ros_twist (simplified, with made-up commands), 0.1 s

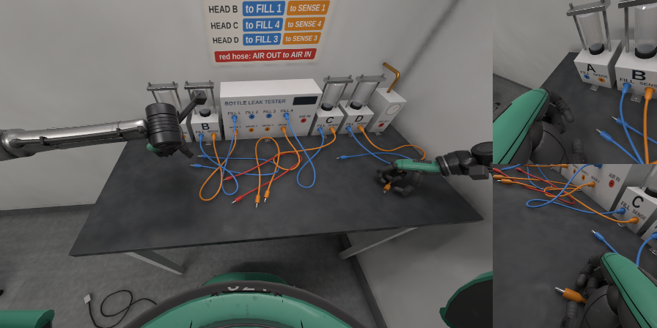R 409 -476 857, -24 26 -93, 73 68 0, 13, tips 18 27 106, 17 67 107, 6 44 74, -10 40 66, -21 39 59. L 460 192 979, 22 -15 -96, -57 -82 0, 14, tips 17 -27 107, 17 -67 108, 6 -44 74, -10 -40 66, -21 -39 59. Base. Head 0 47. Camera 108 0 1352, 63 0 -78, 0 -100 0

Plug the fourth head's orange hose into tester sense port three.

right_twist: {linear: {x: -0.008, y: 0.007, z: -0.042}, angular: {x: 0.00, y: 0.00, z: 0.00}}
right_gripper: {position: 0.013}
right_thumb: {thumb_x: 0.000, thumb_y: 0.000, thumb_z: 0.000}
right_index: {index_x: 0.000, index_y: 0.000, index_z: 0.000}
right_middle: {middle_x: 0.000, middle_y: 0.000, middle_z: 0.000}
right_ring: {ring_x: 0.000, ring_y: 0.000, ring_z: 0.000}
right_little: {little_x: 0.000, little_y: 0.000, little_z: 0.000}
left_twist: {linear: {x: 0.000, y: 0.000, z: 0.000}, angular: {x: 0.00, y: 0.00, z: 0.00}}
left_gripper: {position: 0.014}
left_thumb: {thumb_x: 0.000, thumb_y: 0.000, thumb_z: 0.000}
left_index: {index_x: 0.000, index_y: 0.000, index_z: 0.000}
left_middle: {middle_x: 0.000, middle_y: 0.000, middle_z: 0.000}
left_ring: {ring_x: 0.000, ring_y: 0.000, ring_z: 0.000}
left_little: {little_x: 0.000, little_y: 0.000, little_z: 0.000}
cmd_vel: {linear: {x: 0.000, y: 0.000}, angular: {z: 0.00}}
head: {pan: 0.00, tilt: 0.00}
